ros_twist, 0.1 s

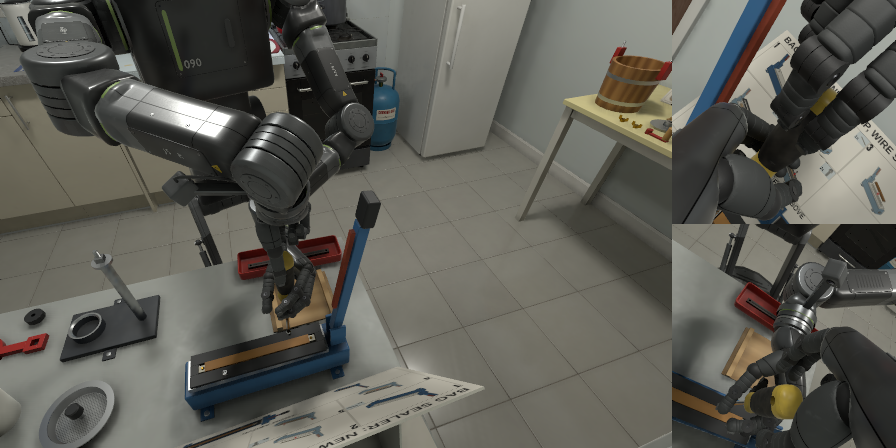R 540 -78 271, 19 -10 -98, -92 32 -21, 57, tips 15 11 124, 24 83 125, 6 83 125, -10 40 66, -21 39 59. L 559 -102 194, 65 -74 -17, -76 -65 0, 8, tips 15 -35 125, 24 -58 126, 6 -58 125, -10 -41 66, -22 -39 60. Base. Camera 877 -176 659, -63 38 -68, 52 85 -1

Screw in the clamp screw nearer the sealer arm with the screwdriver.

right_twist: {linear: {x: 0.000, y: 0.004, z: -0.039}, angular: {x: 0.00, y: 0.00, z: 0.00}}
right_gripper: {position: 0.048}
right_thumb: {thumb_x: 0.000, thumb_y: 0.000, thumb_z: 0.000}
right_index: {index_x: 0.000, index_y: 0.000, index_z: 0.000}
right_middle: {middle_x: 0.000, middle_y: 0.000, middle_z: 0.000}
right_ring: {ring_x: 0.000, ring_y: 0.000, ring_z: 0.000}
right_little: {little_x: 0.000, little_y: 0.000, little_z: 0.000}
left_twist: {linear: {x: 0.000, y: 0.005, z: 0.000}, angular: {x: 0.00, y: 0.00, z: 0.00}}
left_gripper: {position: 0.008}
left_thumb: {thumb_x: 0.000, thumb_y: 0.000, thumb_z: 0.000}
left_index: {index_x: 0.000, index_y: 0.000, index_z: 0.000}
left_middle: {middle_x: 0.000, middle_y: 0.000, middle_z: 0.000}
left_ring: {ring_x: 0.000, ring_y: 0.000, ring_z: 0.000}
left_little: {little_x: 0.000, little_y: 0.000, little_z: 0.000}
cmd_vel: {linear: {x: 0.000, y: 0.000}, angular: {z: 0.00}}
